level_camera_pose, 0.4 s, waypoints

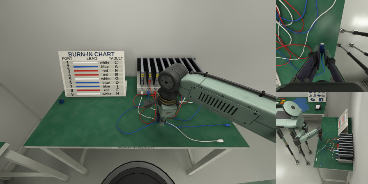R 106 441 273, 0 100 1, 6 1 -100, 11. Base. Head 0 43. Camera 1354, 0 69 73, 100 0 0
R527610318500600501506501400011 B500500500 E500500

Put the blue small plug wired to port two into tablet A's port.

R520600333500600500549500413000
